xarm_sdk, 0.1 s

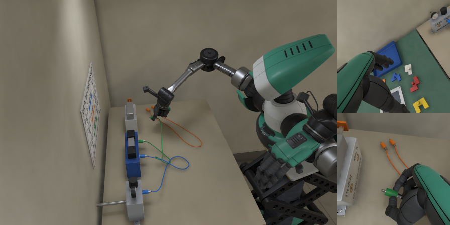R 554 -384 71, 42 -1 -91, -44 -87 -20, 2, tips 18 34 106, 18 59 107, 6 44 63, -10 43 56, -22 42 51. L 357 402 378, 0 0 -100, -100 0 0, 96, tips 15 12 123, 21 -106 124, 4 -106 125, -13 -107 122, -28 -104 102. Base. Camera 752 881 939, -18 -82 -54, -97 23 -3
right.set_servo_cartesian([554.1, -383.8, 70.5, -167.7, -22.0, -31.5])
right.set_gripper_position(20)
right.move_thumb(18.0, 34.4, 105.6)
right.move_index(18.3, 58.7, 107.2)
right.move_middle(6.3, 44.5, 63.1)
right.move_ring(-10.4, 43.1, 55.7)
right.move_little(-22.0, 41.6, 51.0)
left.set_servo_cartesian([357.0, 401.6, 377.8, 180.0, 0.0, -90.0])
left.set_gripper_position(850)
left.move_thumb(15.0, 12.0, 123.1)
left.move_index(21.1, -105.7, 124.2)
left.move_middle(4.0, -106.2, 125.3)
left.move_ring(-12.6, -106.9, 121.5)
left.move_little(-28.2, -104.4, 102.2)
base.move(0.0, 0.0, 0.0)

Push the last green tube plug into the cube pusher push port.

right.set_servo_cartesian([568.4, -394.0, 60.0, -166.4, -22.4, -22.4])
right.set_gripper_position(0)
right.move_thumb(18.4, 41.8, 102.0)
right.move_index(20.0, 51.5, 103.6)
right.move_middle(6.3, 44.1, 63.3)
right.move_ring(-10.1, 42.6, 55.9)
right.move_little(-21.5, 41.6, 51.0)
left.set_servo_cartesian([356.7, 401.7, 377.4, 180.0, 0.0, -90.0])
base.move(0.1, 0.0, 0.0)
